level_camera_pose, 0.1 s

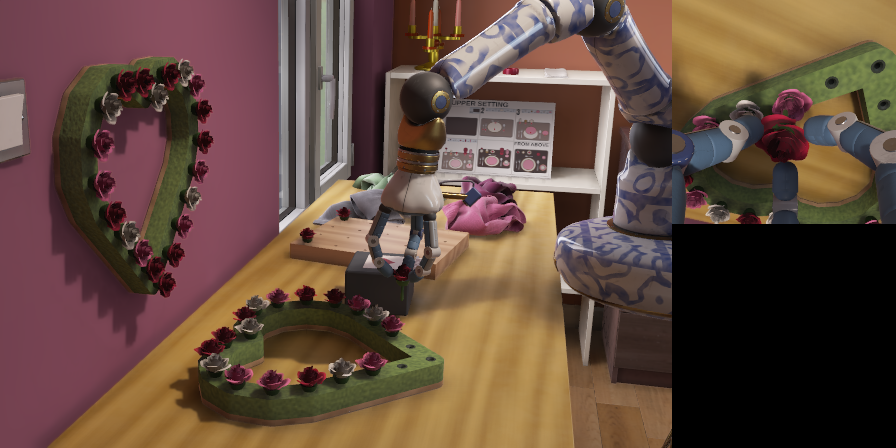R 104 388 1165, -10 100 -1, -36 -4 -93, 31, tips 0 -24 146, 20 12 146, -19 12 146. Base. Camera 529, 0 27 96, 100 -1 0
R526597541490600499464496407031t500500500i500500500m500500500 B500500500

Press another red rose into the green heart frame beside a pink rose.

R529601531490600498468495405016t500504499i494497498m505497498
